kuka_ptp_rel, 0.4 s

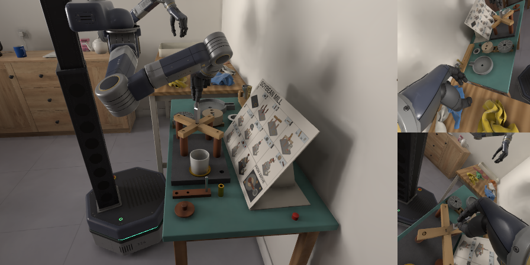R joints 101 76 -69 91 123 -111 -80, 280 -411 976, -1 12 -99, 13 99 11, 0, tips 16 38 124, 24 50 125, 6 54 125, -10 43 56, -22 42 51. L joints 61 94 -56 95 113 -89 -22, 441 206 1100, 0 0 -100, -45 89 0, 40, tips 15 -19 124, 24 -74 125, 7 -74 125, -10 -40 66, -21 -39 60. Torso joints 517. Base. Camera -42 -1138 1301, 35 78 -51, 91 -41 -1

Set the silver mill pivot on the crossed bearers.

R: PTP_REL {A1 0.23, A2 1.70, A3 -2.97, A4 -0.30, A5 1.05, A6 1.45, A7 -2.64}
R: GRIP(0.3)
R: SET_thumb({thumb_x -1.2, thumb_y 0.0, thumb_z 0.0})
R: SET_middle({middle_x -0.3, middle_y 1.1, middle_z 0.8})
